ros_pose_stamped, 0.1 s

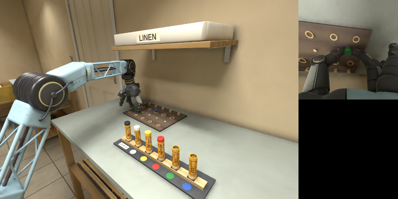R 744 361 37, 16 7 -98, -26 96 3, 17, tips 0 -23 175, 30 119 162, 0 18 177, -30 118 163. Camera 358 -481 416, 48 81 -33, 85 -52 -5
pose: {position: {x: 0.7439, y: 0.3606, z: 0.0371}, orientation: {x: -0.130, y: 0.987, z: 0.025, w: 0.086}}
gripper: {position: 0.0173}
thumb: {thumb_x: 0.0000, thumb_y: -0.0225, thumb_z: 0.1748}
index: {index_x: 0.0303, index_y: 0.1185, index_z: 0.1620}
middle: {middle_x: 0.0000, middle_y: 0.0181, middle_z: 0.1773}
ring: {ring_x: -0.0303, ring_y: 0.1180, ring_z: 0.1630}

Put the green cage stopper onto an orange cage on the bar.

pose: {position: {x: 0.7312, y: 0.3492, z: 0.0473}, orientation: {x: -0.128, y: 0.988, z: 0.025, w: 0.086}}
gripper: {position: 0.0022}
thumb: {thumb_x: 0.0000, thumb_y: 0.0104, thumb_z: 0.1580}
index: {index_x: 0.0303, index_y: 0.1104, index_z: 0.1681}
middle: {middle_x: 0.0000, middle_y: -0.0310, middle_z: 0.1451}
ring: {ring_x: -0.0303, ring_y: 0.1098, ring_z: 0.1691}
